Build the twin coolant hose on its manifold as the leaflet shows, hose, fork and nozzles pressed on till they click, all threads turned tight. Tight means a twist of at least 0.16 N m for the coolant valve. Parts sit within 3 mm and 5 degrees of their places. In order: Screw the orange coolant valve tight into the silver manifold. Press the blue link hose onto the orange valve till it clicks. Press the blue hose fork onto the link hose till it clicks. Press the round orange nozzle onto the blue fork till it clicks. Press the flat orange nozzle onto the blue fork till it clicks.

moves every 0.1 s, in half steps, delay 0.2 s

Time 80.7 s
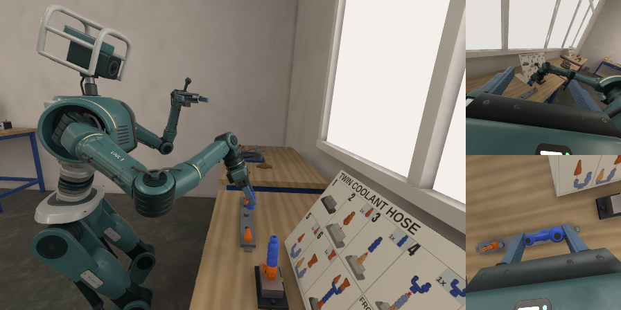C515 R520582421545589498495500400072e457551360 L455501506555507417417496444110e401567560

R504468404
R505468403
R505470403
R505472403
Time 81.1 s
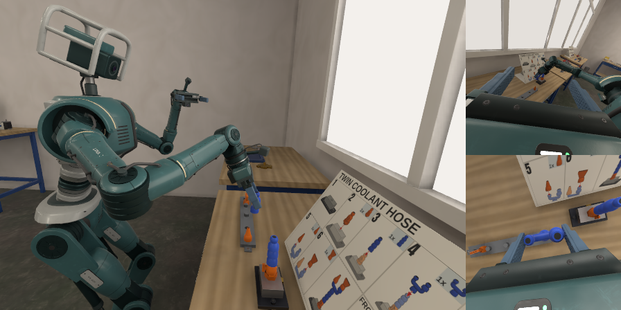C515 R521574400545589498496500400072e448544346 L455501506555507417417496444110e401567560

R505476405
R505478408
R504482419
R503486434
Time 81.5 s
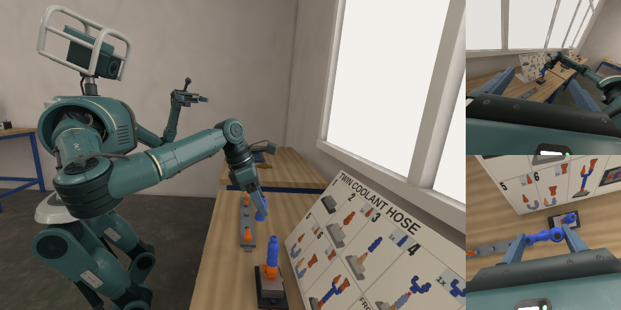C515 R522568379545589498496500400072e439538336 L455501506555507417417496444110e401567560

R502492451
R502496466
R501500483
hold
